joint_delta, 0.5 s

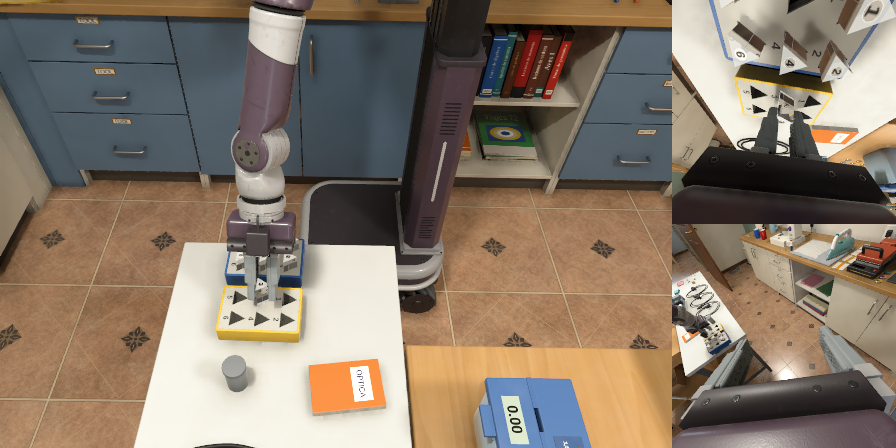R joints -25 -8 66 90 -51 -37 -152, 439 104 390, 47 74 -49, 84 -54 -1, 94. L joints 67 64 40 51 87 -9 -69, 233 686 64, 2 44 -90, -100 4 0, 20. Torso joints 859. Camera 132 1166 755, -1 -67 -75, -100 -1 2

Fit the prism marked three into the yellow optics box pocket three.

L500528495477495500505490
